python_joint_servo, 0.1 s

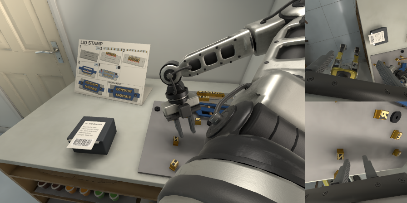R joints 22 115 -42 131 -72 82 -117, 182 -401 927, -38 2 -93, -61 -76 23, 33. L joints 150 -12 -130 45 -16 106 -135, 401 -42 1276, 0 0 -100, 0 -100 0, 110. Torso joints 389. Base. Head -55 35. Camera 91 -72 1279, 47 -67 -58, -82 -58 0
right.servo_j([0.391, 2.003, -0.734, 2.286, -1.265, 1.433, -2.036])
right.gripper.move(0.033)
left.servo_j([2.620, -0.211, -2.271, 0.779, -0.279, 1.853, -2.363])
left.gripper.move(0.110)
torso.move(0.389)
base.move(0.000, 0.000, 0.000)
head.move(-0.953, 0.615)

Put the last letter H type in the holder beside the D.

right.servo_j([0.326, 1.779, -0.562, 2.362, -1.275, 1.611, -2.111])
left.servo_j([2.619, -0.212, -2.271, 0.778, -0.279, 1.854, -2.363])
